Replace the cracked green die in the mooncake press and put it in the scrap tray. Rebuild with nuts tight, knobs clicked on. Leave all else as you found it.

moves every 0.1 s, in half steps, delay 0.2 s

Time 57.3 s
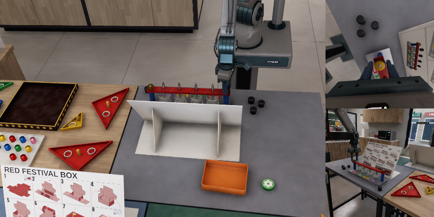C544 R538772554501600499442500418039e553649611

R500500500502620501500
R500500500502620501500
R500500500502620501500
R498500499502620501500
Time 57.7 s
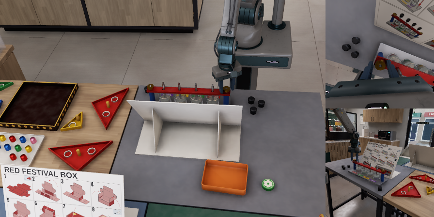C544 R538772554501600500400501494039e558649609

R500500500500620500500
R500500500500620500500
R499500502502620501500
R500500500502620501500
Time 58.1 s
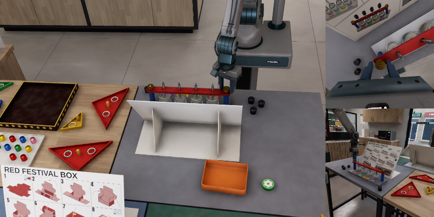C544 R538772554501600499433501574039e563649607

R500500500502620501500
R500498500500622500500
R500500500500622500500
R500500500500620500500
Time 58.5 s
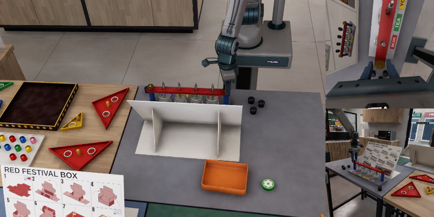C544 R538772554501600500516500599039e569650605

R498500499502620501500
R500498500502620501500
R500500500500612500500
R500500500500570500500
